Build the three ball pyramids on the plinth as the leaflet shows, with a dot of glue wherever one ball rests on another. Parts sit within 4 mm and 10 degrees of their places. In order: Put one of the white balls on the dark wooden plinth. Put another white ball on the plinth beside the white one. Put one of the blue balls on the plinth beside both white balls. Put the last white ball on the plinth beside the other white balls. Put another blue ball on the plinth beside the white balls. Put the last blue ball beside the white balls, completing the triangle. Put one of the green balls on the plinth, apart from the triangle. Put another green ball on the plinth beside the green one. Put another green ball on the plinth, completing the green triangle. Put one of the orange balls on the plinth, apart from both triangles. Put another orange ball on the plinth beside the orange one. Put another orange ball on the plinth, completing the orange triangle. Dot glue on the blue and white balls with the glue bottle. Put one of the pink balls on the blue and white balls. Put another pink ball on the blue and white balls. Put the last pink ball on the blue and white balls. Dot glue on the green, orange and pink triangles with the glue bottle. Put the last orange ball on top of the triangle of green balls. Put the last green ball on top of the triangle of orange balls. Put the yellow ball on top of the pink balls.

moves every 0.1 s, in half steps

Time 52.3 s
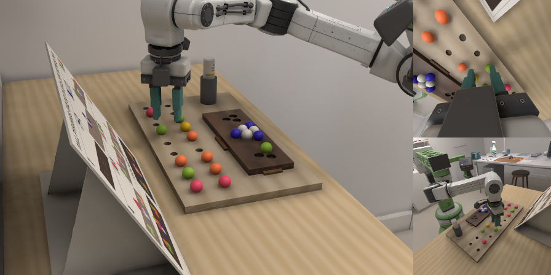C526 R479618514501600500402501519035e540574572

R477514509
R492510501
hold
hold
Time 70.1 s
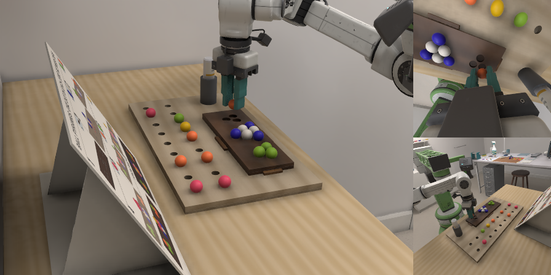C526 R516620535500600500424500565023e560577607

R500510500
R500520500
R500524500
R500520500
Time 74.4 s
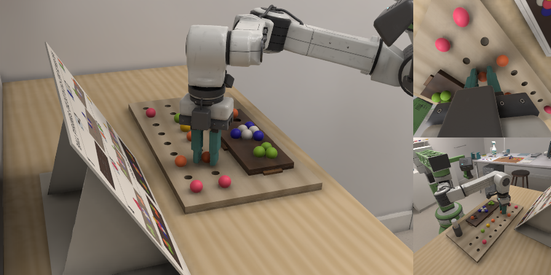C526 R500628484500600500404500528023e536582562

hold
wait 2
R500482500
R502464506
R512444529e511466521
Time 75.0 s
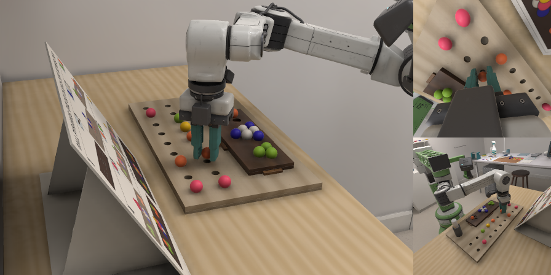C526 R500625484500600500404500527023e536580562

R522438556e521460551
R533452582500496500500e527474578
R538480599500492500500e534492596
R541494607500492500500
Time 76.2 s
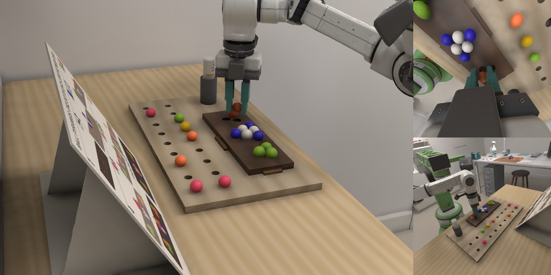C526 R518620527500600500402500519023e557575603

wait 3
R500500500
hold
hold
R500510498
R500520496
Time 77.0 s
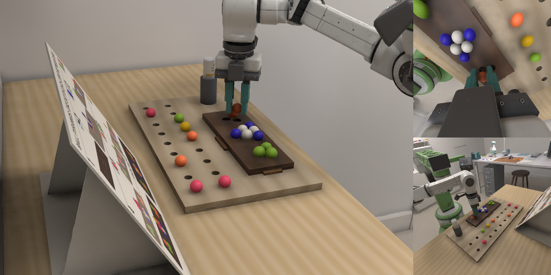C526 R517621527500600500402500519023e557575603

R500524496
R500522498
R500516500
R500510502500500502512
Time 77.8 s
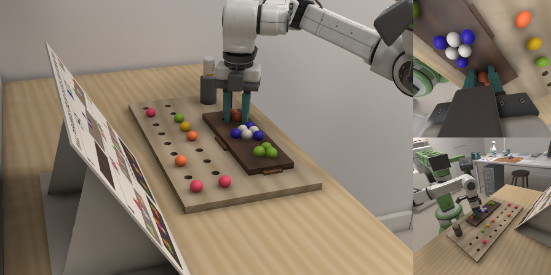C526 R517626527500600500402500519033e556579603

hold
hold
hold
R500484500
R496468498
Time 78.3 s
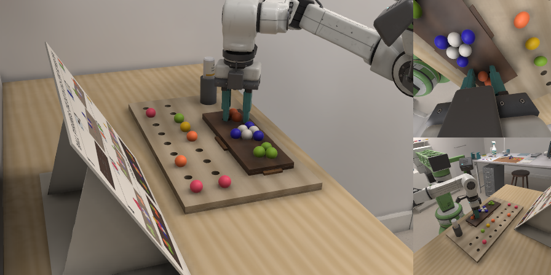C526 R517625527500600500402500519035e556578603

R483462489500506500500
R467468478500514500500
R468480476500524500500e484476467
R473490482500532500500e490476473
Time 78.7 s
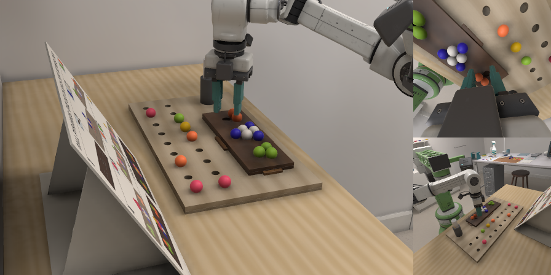C526 R511618523500600500405500531035e553574597

R477496484500538500500
R475498482500538500500
R473498482500538500500
R471498480500536500500
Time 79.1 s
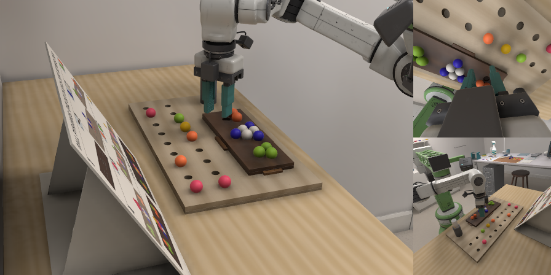C526 R506618519501600500418501557035e551571592

R471498480500536502500
R471498480500538502500
R475500484500538500500e492486475
R479500485500536500500
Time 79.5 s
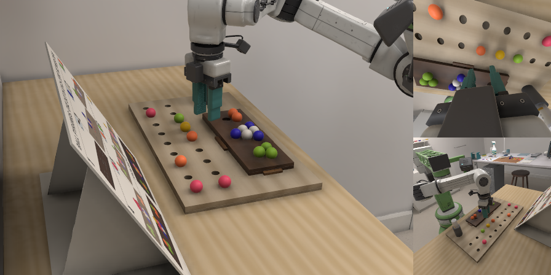C526 R500618515500600500436500577035e548569587

R481500487500536500500
R479502485500536500500
R475504484500530500500
R471504480500522502500
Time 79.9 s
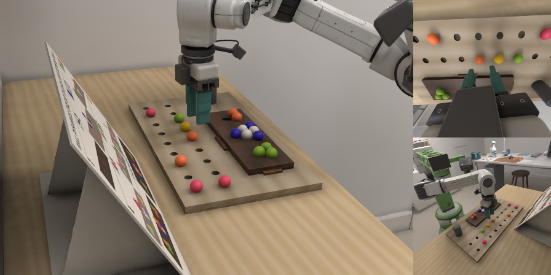C526 R495618512501600500456500590035e546568582

R471510480500512502500
R475516482
R485514491
R494508496500500500500
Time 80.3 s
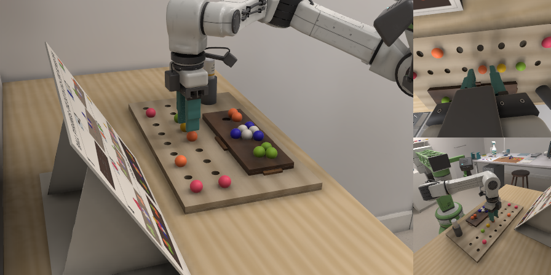C526 R491621509500600500459500591035e543570577

R500504500
hold
hold
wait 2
R502510500e502498502
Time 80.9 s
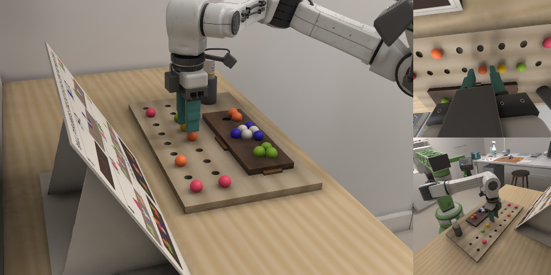C526 R491621509500600500459500591035e543570577

R502524500
R502530500
R500526500500500500485
R500518500
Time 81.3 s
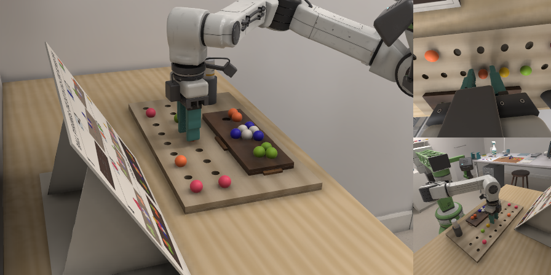C526 R491627509500600500459500591035e543572578

R500510500
R500504500
hold
hold
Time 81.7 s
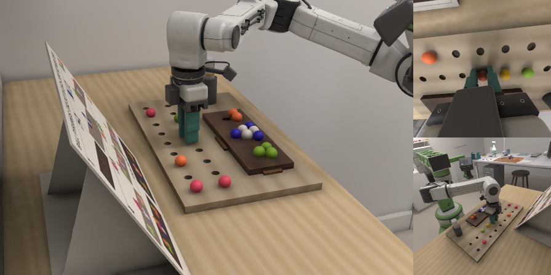C526 R491628509500600500459500591023e543573578

hold
hold
hold
R500486500
R504468502
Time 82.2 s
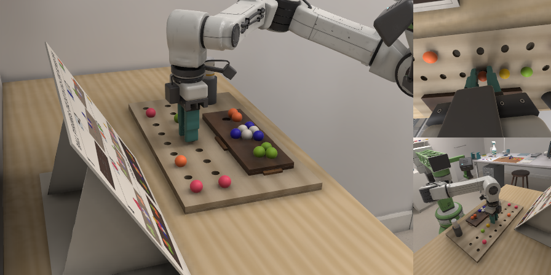C526 R491626509500600500459500591023e543573578

R517448517e517468515
R530438534500502500500e530458534
R548450555500508500500e542464559
R562476568500512500500e551476576
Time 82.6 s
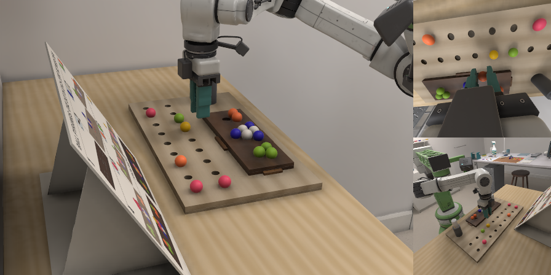C526 R499616518499600500463500593023e548566585

R563496570500510498500e551488578
R556506560500508498500e540510569
R541514543e523534554
R524520526e510534533
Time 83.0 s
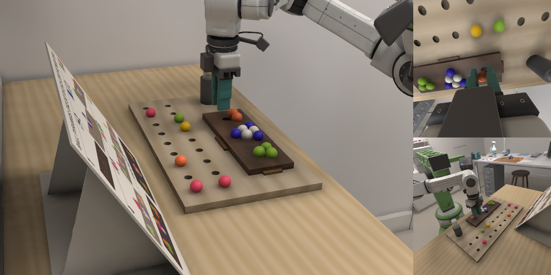C526 R509618529500600500467500594023e557567599

R511516513
R504508504
R500504500
hold
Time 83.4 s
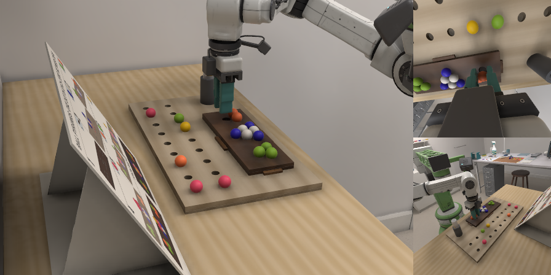C526 R510620530500600500467500594023e557570601

hold
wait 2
R500508498
R500518498
R500524498
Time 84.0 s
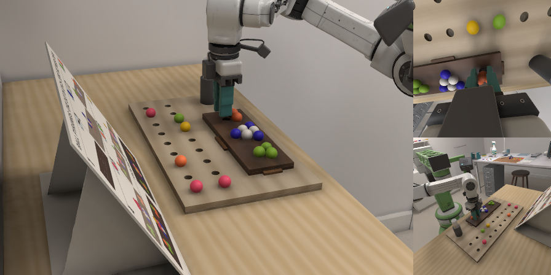C526 R510622530500600500467500594023e557571601

R502522500
R502516500
R502510500500500500512
hold
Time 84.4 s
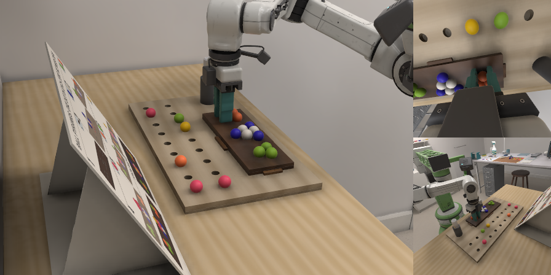C526 R510625530500600500467500594023e557573601

hold
hold
hold
hold
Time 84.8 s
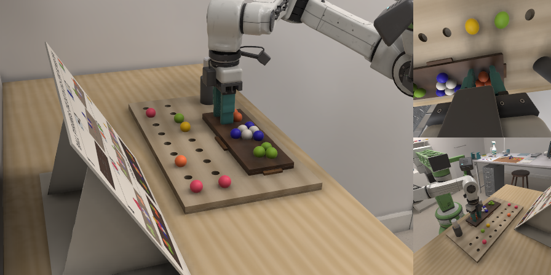C526 R510626529500600500467500594035e556573601

hold
hold
R500486500
R500468502
R500440502
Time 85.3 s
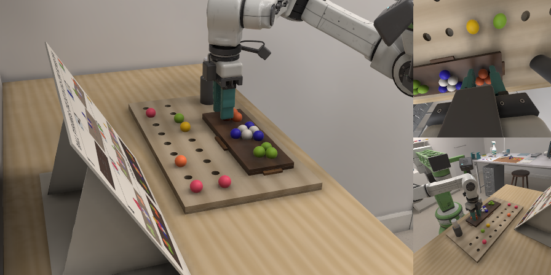C526 R510623530500600500467500594035e557572601

R500420506e513456491
R495410520e518452495
R492412536500502500503e524460504
R486426559e527474514
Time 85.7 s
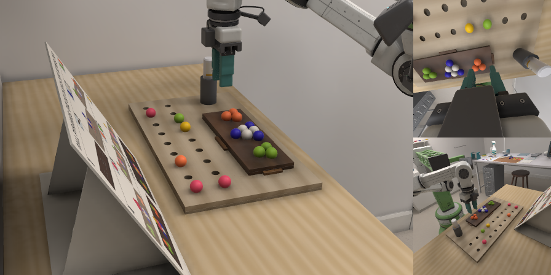C526 R509603535500600500468500595035e560563601

R481446577500500500506e528488524
R478472591e528502532
R478488593500500500508e526510534
R478500587e520516529
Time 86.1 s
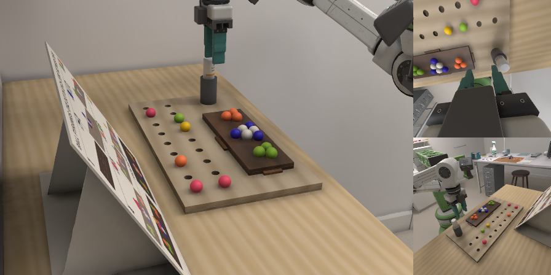C526 R504597554500600499467501595043e566563607

R483502573e517514523
R488504553
R492502534
R495502520
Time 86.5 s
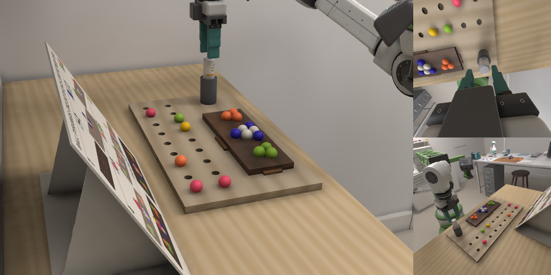C526 R502598564500600499467501595043e569565611

R497500510
hold
hold
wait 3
R500512500
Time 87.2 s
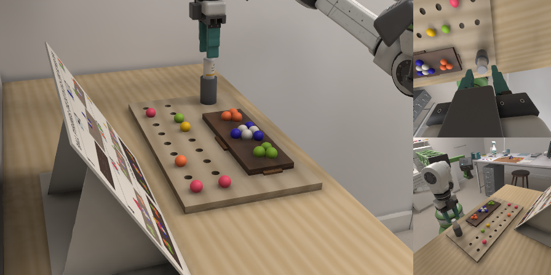C526 R502598565500600500467500595043e569566611

R502526500
R502538500
R500540498
R500542500e501514508
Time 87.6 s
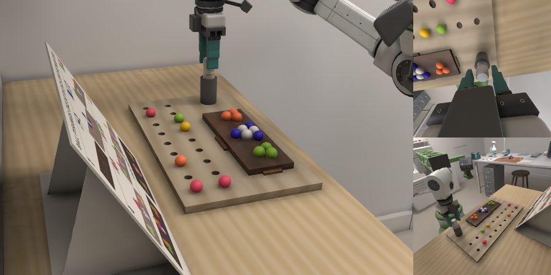C526 R502606564500600500467500595043e569570613

R502536500500500500481e501514508
R500524500e498512504
R500516500
hold
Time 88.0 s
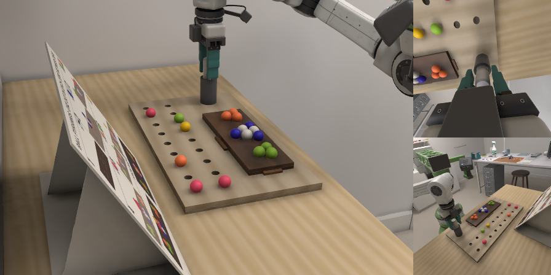C526 R502611565500600500467500595040e569572614

hold
hold
hold
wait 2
R500482500
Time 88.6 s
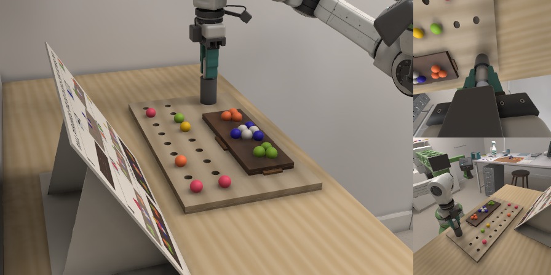C526 R502611565500600500467500595027e569572614

R500464500
R500438500
R502424496
R512426475e500454476
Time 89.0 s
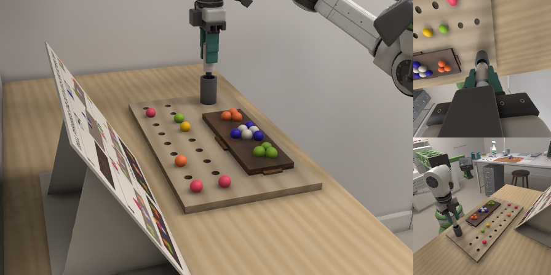C526 R502600564500600500468500595027e569567611

R521446451e498456474
R533476426e492470475
R542502411e487484479
R545516401e484486475
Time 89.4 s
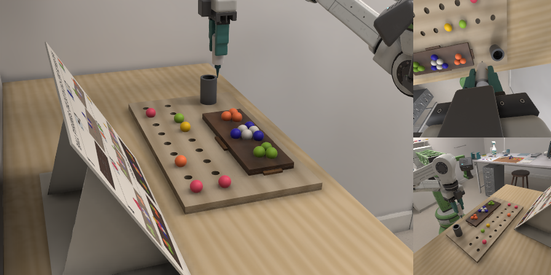C526 R508594550500600500467500595027e568560606

R545520401e480486471
R545520401e476488466
R545520403e474486462
R542520409e464506462
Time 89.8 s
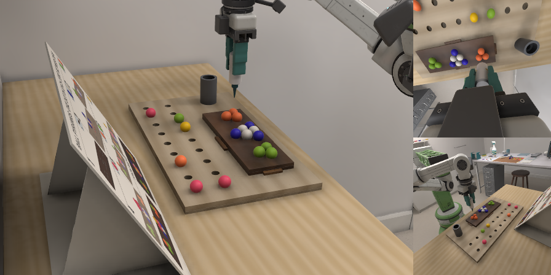C526 R517598529500600500468500595027e563557599

R537520418e456522463
R528520442e466522472
R516518463e481510481
R507516482
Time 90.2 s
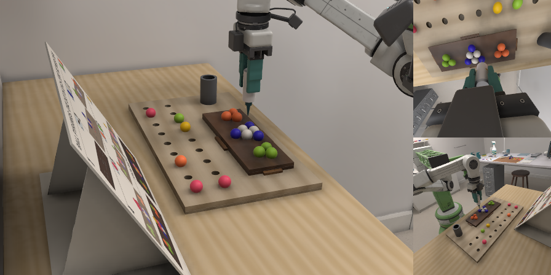C526 R523603516500600500468500595027e556560593

R505510492
hold
hold
hold
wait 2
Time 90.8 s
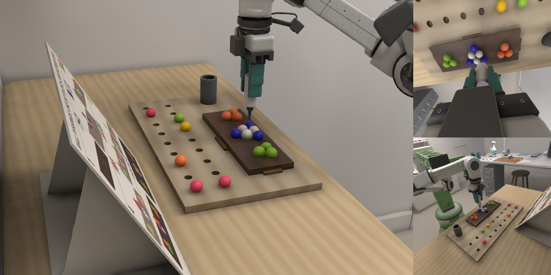C526 R524604515500600500468500595027e556561593

R500506500
R500512502
R500510502
R500502500
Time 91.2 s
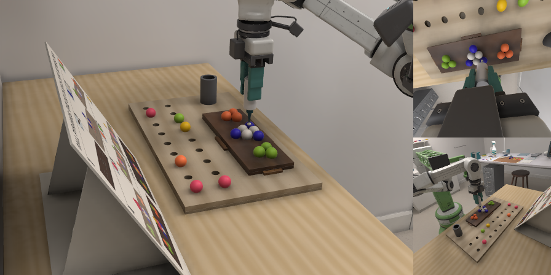C526 R524606515500600500468500595027e556562594

R500492500
R502486498
R505488488
R507496480
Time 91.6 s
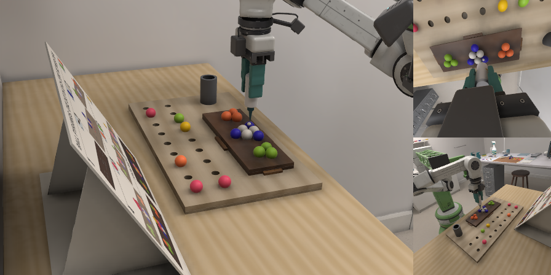C526 R524604514500600500467500595027e556561593

R505506484
R502512494
hold
hold
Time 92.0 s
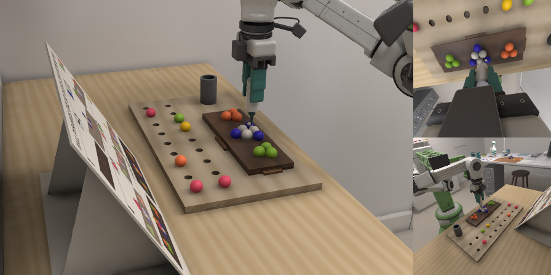C526 R525606512500600500468500595027e555561592

R500492500
R502488498
R505490488
R507496480
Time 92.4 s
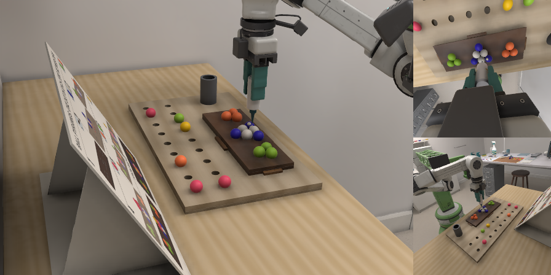C526 R525604511500600500467500595027e555561591

R505506484
R502512494
hold
hold
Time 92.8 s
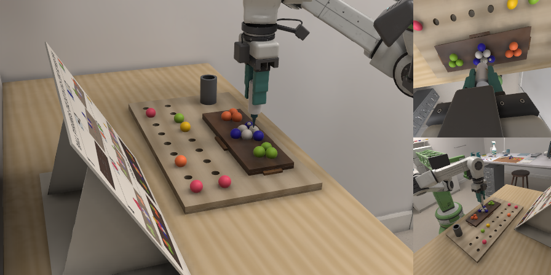C526 R526606509500600500468500595027e554561589

R500492500
R502486498
R505488490
R507496482e497488486
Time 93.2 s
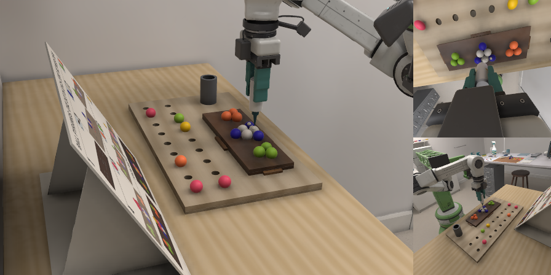C526 R526604508500600500467500595027e554560589

R505506484e497492488
R502512494
R500510500
hold
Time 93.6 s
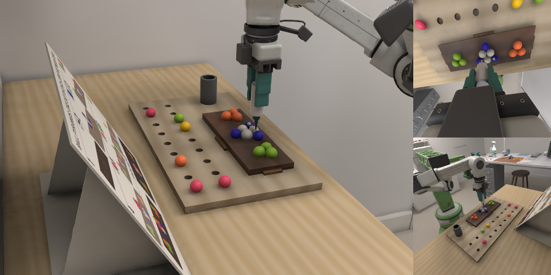C526 R527606507500600500467500595027e553560587

R500494500
R498486500
R490488501
R480496505
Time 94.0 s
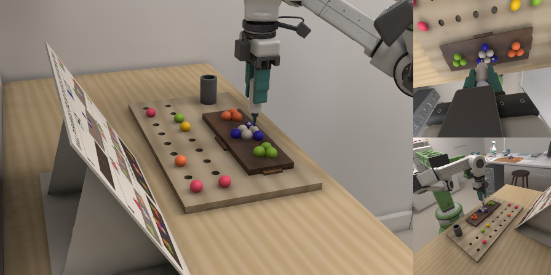C526 R525604507500600500468500595027e553559587

R484506503
R494512502
R500510500
R500502500
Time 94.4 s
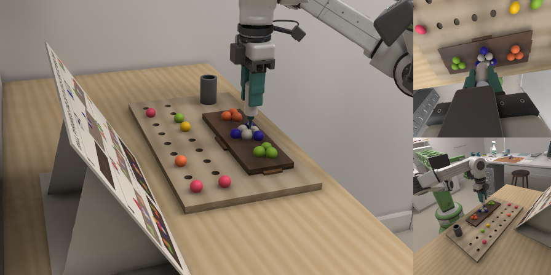C526 R524606507500600500468500595027e552561587

R502492500
R500486500
R490488501
R480496505
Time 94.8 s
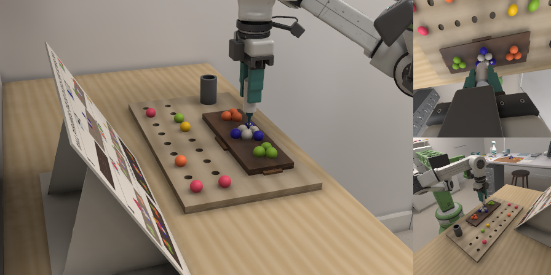C526 R522604507500600500468500595027e552560587

R484506503
R494512502
R500508500
hold
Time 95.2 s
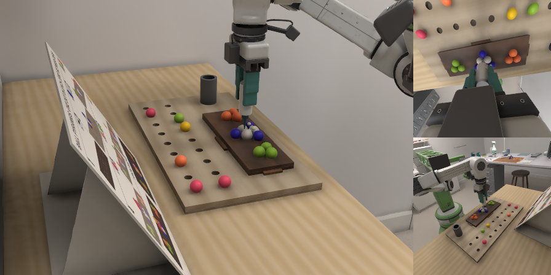C526 R521606508500600500467500595027e552561587

R500492500
R498486500
R490488501
R480496505
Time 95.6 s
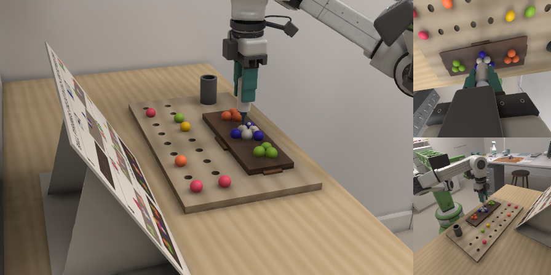C526 R519604508500600500468500595027e552561586

R484508503
R494512502
R500510500
R500502500e502494500
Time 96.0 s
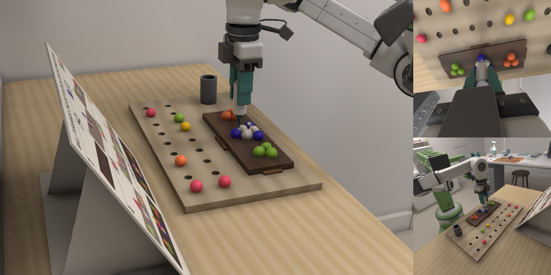C526 R518606508500600500467500595027e551562586

R500492500
R502486502
R509488509
R515496515
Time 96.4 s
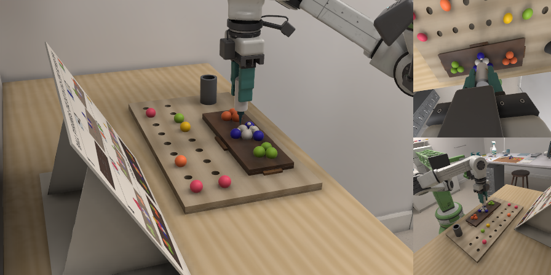C526 R518604509500600500467500595027e552561587

R511506513
R504512504
R500508500
hold
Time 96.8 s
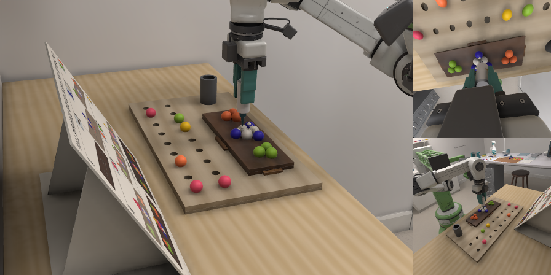C526 R520606510500600500468500595027e552562589

R500492500
R502486502
R509488509
R513496515
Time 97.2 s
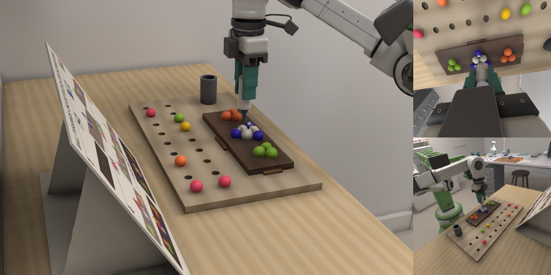C526 R521604512500600500468500595027e553561589

R511506513
R504512504
R500510502
hold
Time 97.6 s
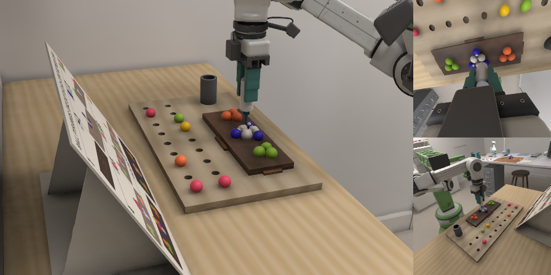C526 R522606513500600500467500595027e554562591

hold
hold
R500492500
R500484500
R497480510
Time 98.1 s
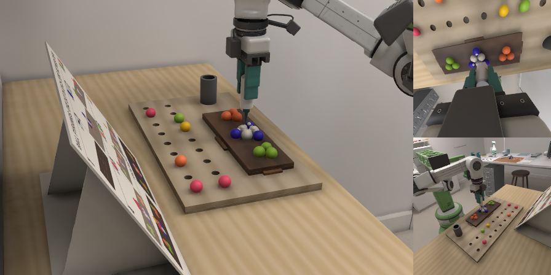C526 R522604513500600500467500595027e554561591

R492476524
R483464545e521488519
R476454563e526486526
R469458580e528496534
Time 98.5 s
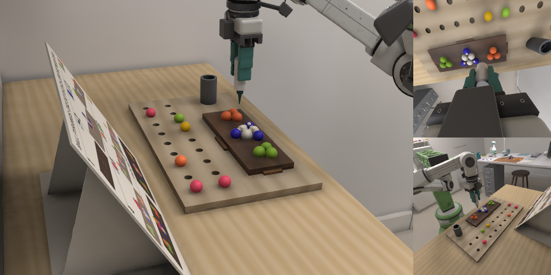C526 R518597522500600500468500595027e558559595

R464468588e526504536
R462484594502500500500e524512538
R464492596e524516538
R464500596e522520536
